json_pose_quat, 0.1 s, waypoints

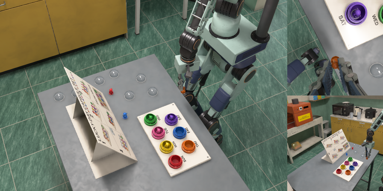R 354 130 929, -1 0 -100, 96 -29 0, 16. Base. Camera 1057 922 2160, -33 -53 -78, -85 52 0
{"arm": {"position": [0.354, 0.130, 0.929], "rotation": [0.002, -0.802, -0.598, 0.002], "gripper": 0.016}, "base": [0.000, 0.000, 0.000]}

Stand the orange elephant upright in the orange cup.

{"arm": {"rotation": [0.003, -0.800, -0.600, 0.003], "gripper": 0.009}, "base": [0.006, 0.031, -0.053]}
